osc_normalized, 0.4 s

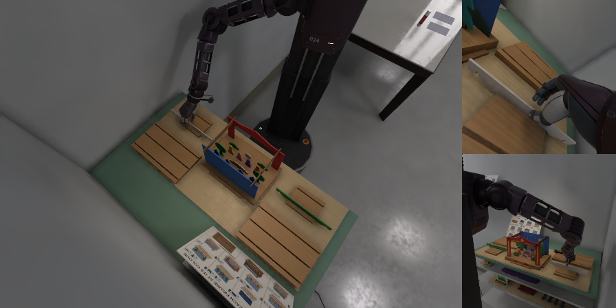R 414 -485 920, 7 -3 -100, 93 -35 7, 16, tips 13 25 104, 20 54 105, 6 54 105, -8 33 56, -18 33 50. Base. Camera 975 -73 1953, -40 -14 -90, -33 94 0

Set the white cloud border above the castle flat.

[0.001, 0.001, -0.110, 0.000, 0.000, 0.000, 1.00, 0.000, 0.043, -0.001, 0.001, -0.051, 0.000, 0.000, -0.049, -0.002, 0.000, 0.000, 0.000, 0.000, 0.000, 0.000, 0.000, 0.000, 0.000]
